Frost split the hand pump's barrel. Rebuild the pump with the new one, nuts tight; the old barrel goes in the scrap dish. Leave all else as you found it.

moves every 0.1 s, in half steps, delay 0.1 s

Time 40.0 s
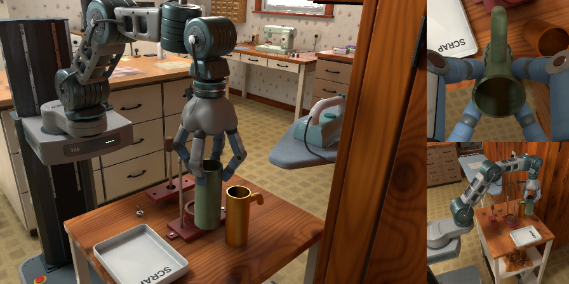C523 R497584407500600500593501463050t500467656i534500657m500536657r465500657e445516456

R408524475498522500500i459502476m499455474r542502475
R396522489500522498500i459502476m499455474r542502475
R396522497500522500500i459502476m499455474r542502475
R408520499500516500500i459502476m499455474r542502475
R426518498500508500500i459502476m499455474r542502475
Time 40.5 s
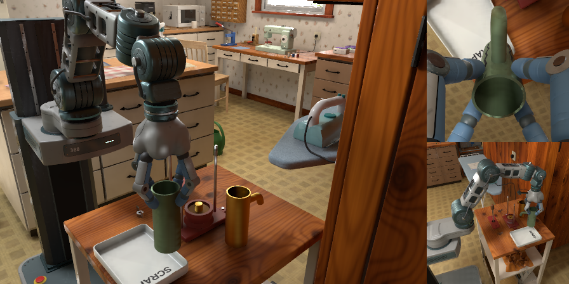C523 R474591399500600500584500445050t500467656i534500657m500536657r465500657e431508455

R446516498t500525489i459503476m499455474r542503475
R460514498i459503476m499455474r542503475
R478508500i459503476m499455474r542503475
R490504500i459503476m499455474r542503475
Ri459503476m499455474r542503475
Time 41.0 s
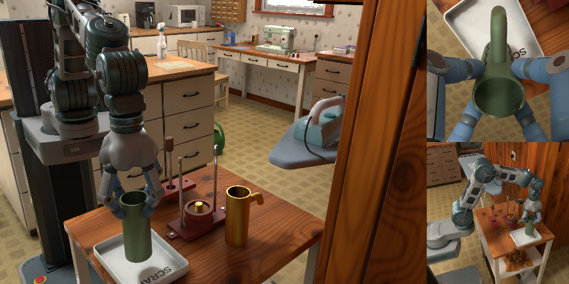C523 R461596399501600499582499442050t500467656i534500657m500536657r465500657e424505456

Ri459503476m499455474r542503475
Ri459503476m499455474r542503475
Ri459503476m499455474r543503475
Ri459503476m499455474r543503475
R500500502i459503476m499455474r543503475
R500508502i459503476m499455474r543503475
R500520502i459503476m499455474r543503475
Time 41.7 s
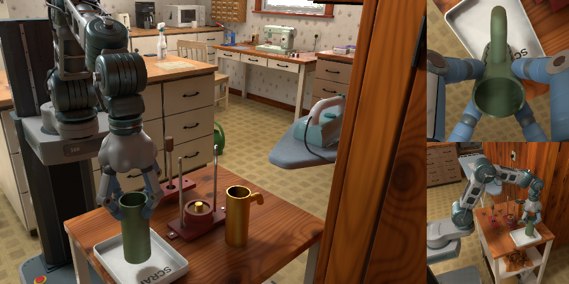C523 R461597399500600500582500442050t500467656i534500657m500536657r465500657e424505455

R500530500t500524489i459503476m499455473r543503474
R498532500i459503476m499455473r543503474
R498528500i459503476m499455473r543503474
R498522500t500513496i478502491m499475490r524502490
R500514502t500501500i499500500m500500501r500500501
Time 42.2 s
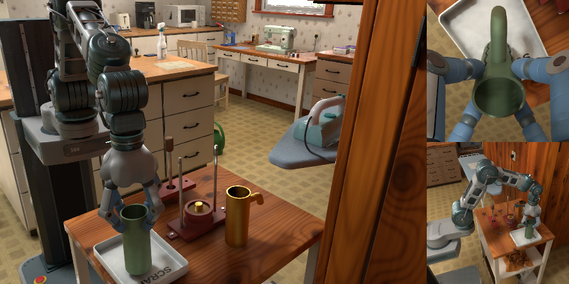C523 R461605399500600500582500442050t500467656i534500657m500536657r465500657e426507453

Rt500498500i502500500m500502500r498500500
R500498502t500496500i504500500m500504500r496500500
Rt500491500i509500500m500508499r491500499
Rt500489500i510500500m500508499r491500499
Rt500492501i507500500m500506500r493500500
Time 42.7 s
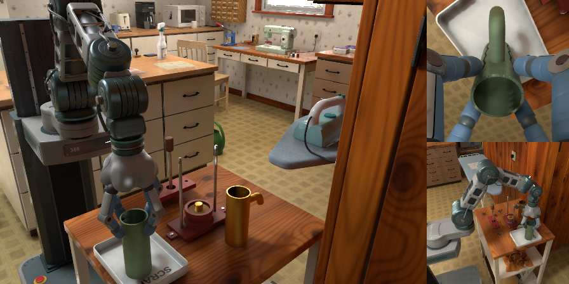C523 R461607399500600500582500442060t500462656i539500657m500541658r460500657e426508452

Rt500497501m500502500r497500500
hold
R500502500
hold
hold
hold
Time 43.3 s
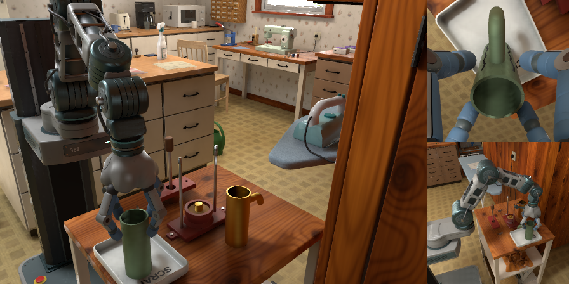C523 R461607399500600500582500442073t500454658i546500657m500546657r454500657e426508452

R498490500
R500478500
R500460500
R504448502500502500500
R518444508500508500500
R534450516502516500500
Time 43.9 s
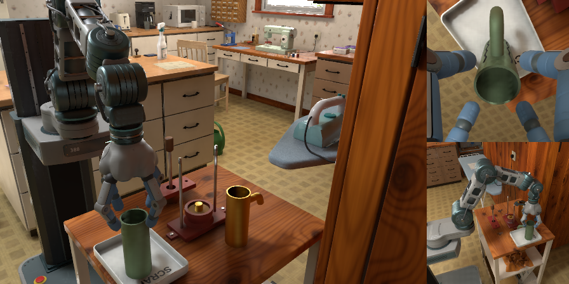C523 R461600399500600500581499442073t500454658i546500657m500546657r454500657e425506455

R548458522500524500500
R552464524500532502500
R552472526500538502500
R554478526500538500500
R556482526500538498500
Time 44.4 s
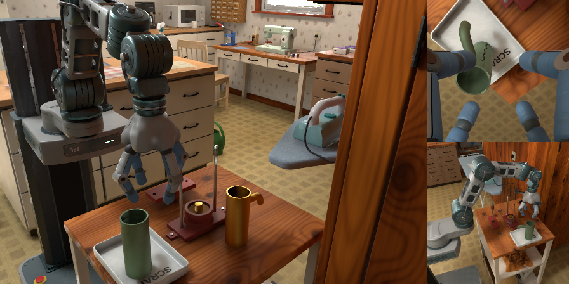C523 R472589404500600500565500424073t500454658i546500657m500546657r454500657e430505460

R556486526500538500500
R556492526502538500500
R558494526500538500500
R556496528500538500500
R558498528500538498500
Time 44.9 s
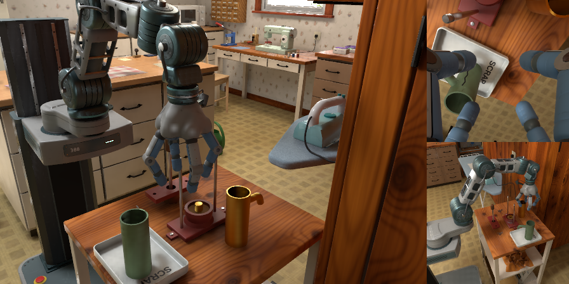C523 R487586411500600500535500407073t500454658i546500657m500546657r454500657e439508463

R558500528500538498500
R558500526500538500500
R558502528500538500500
R558504528500536500500
R560508528500528500500
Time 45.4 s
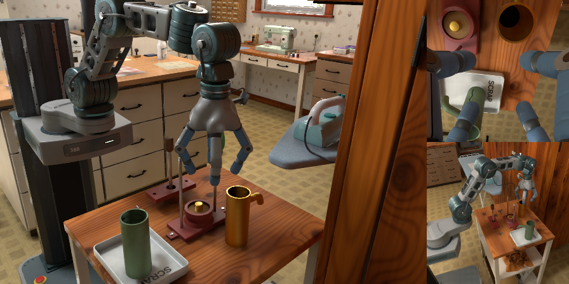C523 R503586418500600500501500400073t500454658i546500657m500546657r454500657e449512465

R560516528500520500500
R548524522500510498500
R528526514
R512518506
R506512502
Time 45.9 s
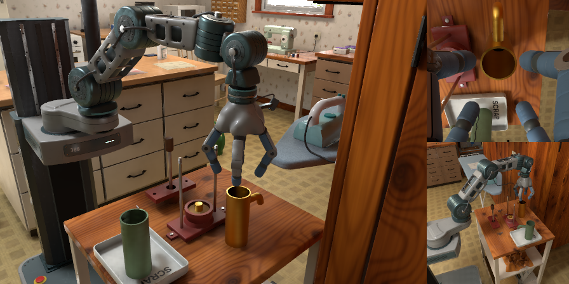C523 R515590424500600500485500401073t500454658i546500657m500546657r454500657e458519467

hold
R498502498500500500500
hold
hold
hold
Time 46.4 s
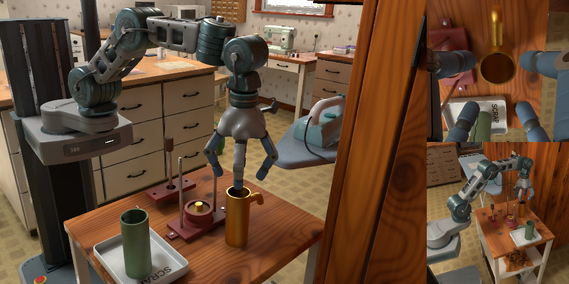C523 R516592425500600500486500401073t500454658i546500657m500546657r454500657e458520467

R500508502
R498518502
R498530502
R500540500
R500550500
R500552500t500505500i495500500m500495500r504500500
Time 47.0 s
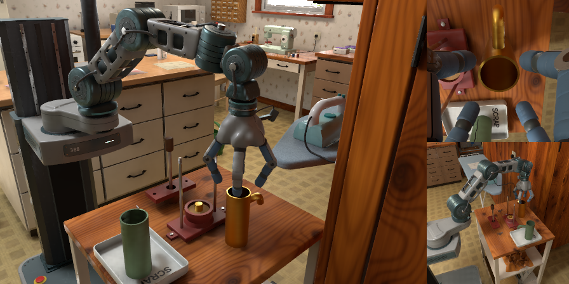C523 R516598425500600500486500401073t500454658i546500657m500546657r454500657e458520467

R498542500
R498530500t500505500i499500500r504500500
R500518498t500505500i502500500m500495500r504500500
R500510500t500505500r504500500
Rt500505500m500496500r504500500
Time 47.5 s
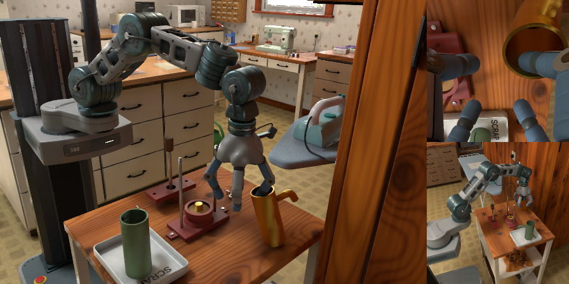C523 R516608425500600500486500401062t500460658i545500658m500541657r458500657e460523466

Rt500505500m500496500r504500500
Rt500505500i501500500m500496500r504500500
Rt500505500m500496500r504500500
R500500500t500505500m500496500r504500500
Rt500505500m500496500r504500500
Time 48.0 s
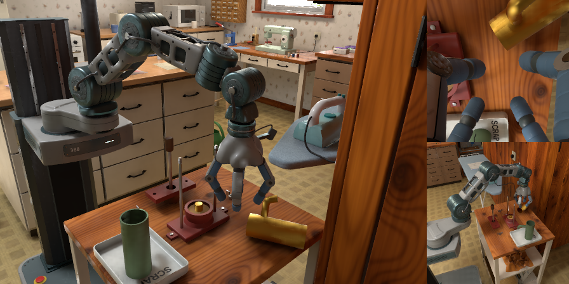C523 R516608425500600500486500401048t500468658i545500657m500535657r464500657e460522466

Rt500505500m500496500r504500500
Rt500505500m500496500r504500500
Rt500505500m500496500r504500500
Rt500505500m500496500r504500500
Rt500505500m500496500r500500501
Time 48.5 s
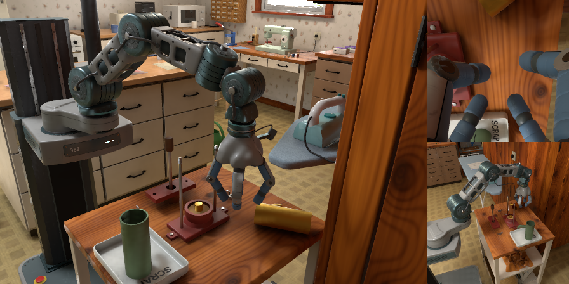C523 R516608425500600500486500401034t500476658i545500657m500529657r469500657e460523466

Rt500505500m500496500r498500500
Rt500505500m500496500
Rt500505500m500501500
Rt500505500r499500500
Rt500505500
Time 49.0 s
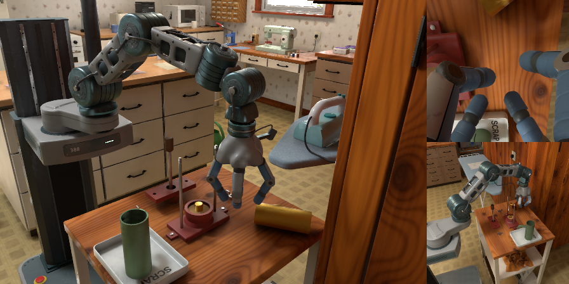C523 R516608425500600500486500401022t500484658i545500657m500524657r469500657e460523466

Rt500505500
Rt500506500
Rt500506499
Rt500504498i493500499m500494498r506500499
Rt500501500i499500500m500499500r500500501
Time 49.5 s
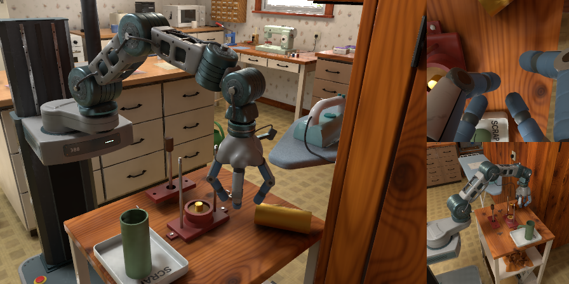C523 R516608425500600500486500401016t500492658i545500657m500527657r469500657e460523466

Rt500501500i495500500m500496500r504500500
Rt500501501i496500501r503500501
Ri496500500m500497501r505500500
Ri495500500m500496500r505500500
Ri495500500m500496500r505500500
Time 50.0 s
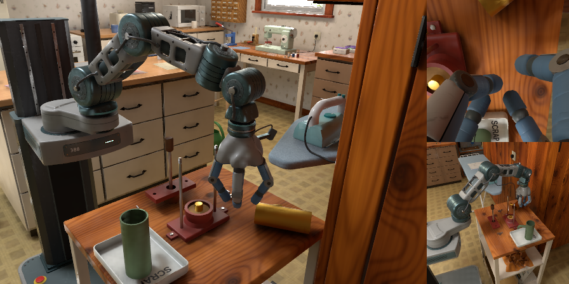C523 R516608425500600500486500401008t500495657i539500657m500522657r474500658e460523466

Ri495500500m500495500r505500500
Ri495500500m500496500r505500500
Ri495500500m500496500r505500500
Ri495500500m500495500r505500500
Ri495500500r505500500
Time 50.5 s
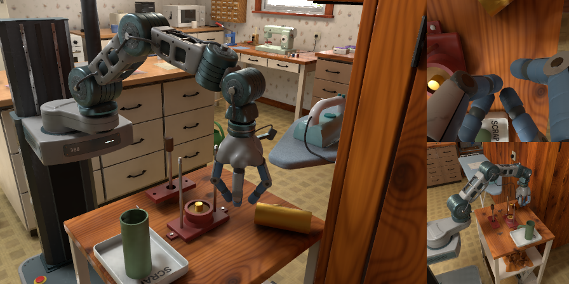C523 R516608425500600500486500401002t500495657i532500657m500516657r482500658e460523466

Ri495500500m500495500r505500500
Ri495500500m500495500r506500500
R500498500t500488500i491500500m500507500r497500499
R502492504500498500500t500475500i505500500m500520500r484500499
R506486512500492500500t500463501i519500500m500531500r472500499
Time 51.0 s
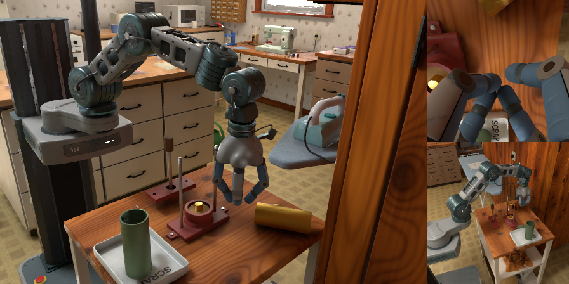C523 R516608425500600500486500401007t500489658i523500658m500514658r484500658e460523466

R510488524500480500500t500467500i532500500m500537500r464500500
R514492532500470500500t500469500i530500500m500532500r468500500
R516498536500464500500t500481499m500521499
R516504536500464500500r490500499
R516510536500464500500
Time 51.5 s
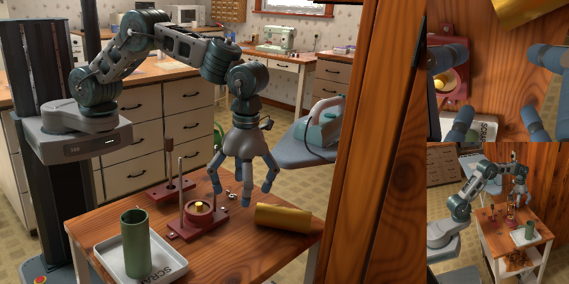C523 R519606432500600500508500400096t500442658i557500658m500557658r443500658e461521469

R516514534500464500500
R514518532500464500500
R512522530500466500500
R512528530500470500500
R514530530500476500500
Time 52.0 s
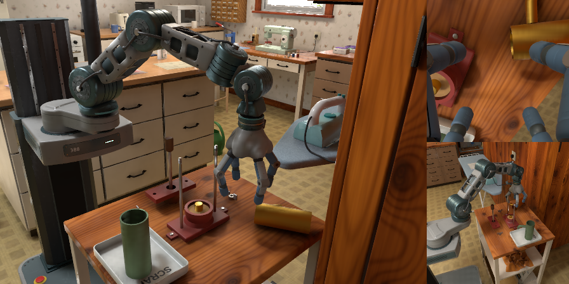C523 R523611440500600500539500408100t500441658i559500658m500560657r441500657e463521473

R512532526500486500500
R508528518
R504518510
R502508504
R500504502
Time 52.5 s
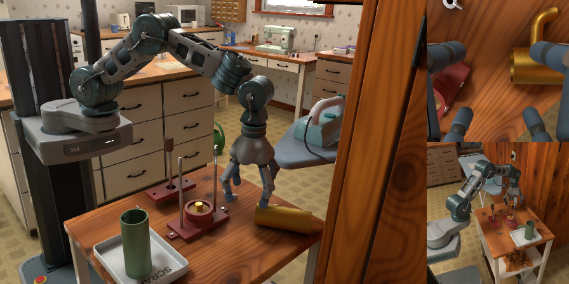C523 R525617445500600500547500412100t500441658i559500658m500560657r441500657e466523475

hold
hold
R498502498
R498510498
R498522500
R498538502500502500500
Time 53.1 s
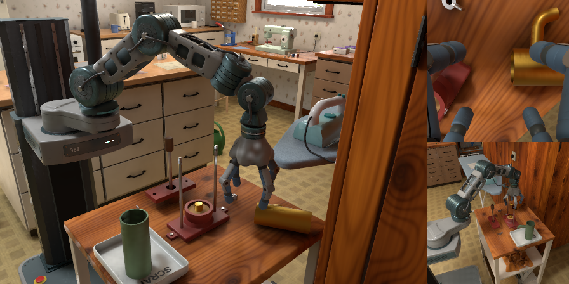C523 R525618445500600500547500412100t500441658i559500658m500560657r441500657e466523474

R498550500
R498550500
R498540500
R500526500
R500512500
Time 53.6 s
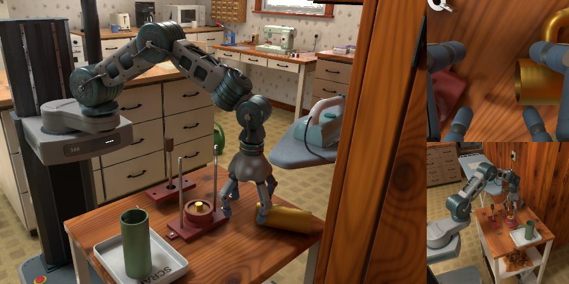C523 R525629446500600500546500411100t500441658i559500658m500560657r441500657e469528473

R500504500
hold
R500500500
Rt500512500i488500500m500488500r512500500
hold
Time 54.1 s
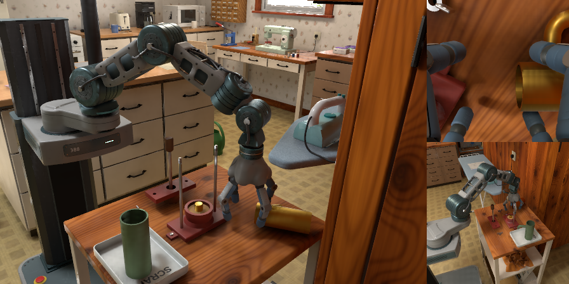C523 R525631446500600500546500411100t500441658i559500658m500559657r441500657e469529473

Rt500512500i488500500m500488500r512500500
Ri499500500m500490500r506500500
Rt500506500m500501500r505500500
Ri501500499r505500500
Rt500503499i493500499m500494499r504500499
